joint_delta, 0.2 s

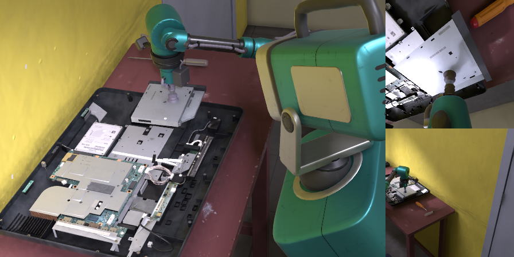R joints 83 67 -37 105 80 -108 49, 466 -408 80, -1 0 -100, -33 -94 0, 0. Torso joints 298. Camera 57 624 871, 27 -74 -62, -96 -28 -7

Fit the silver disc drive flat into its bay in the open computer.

R575458399482495523571500 T501
